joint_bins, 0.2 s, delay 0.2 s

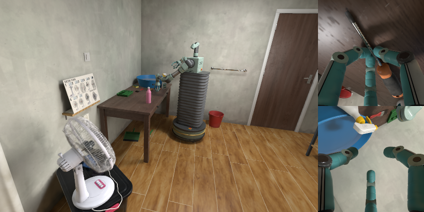R joints 38 70 -22 133 102 -67 5, 460 -228 1104, 57 61 -55, 11 61 79, 51, tips 0 -34 147, 29 17 147, -29 17 147. L joints 45 14 -47 67 78 -114 -104, 556 145 735, 0 0 -100, 100 8 0, 4, tips 0 14 146, 8 -5 145, -5 -4 146. Torso joints 393. Base. Camera -701 2424 1443, 44 -83 -35, -87 -48 4

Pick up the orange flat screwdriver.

128 128 128 128 128 128 128 94 128 128 128 128 128 128 128 128 128 128 128 128 128 128 128 128 71 128 127 127 127 128 127 129 129 127 128 128 128 128
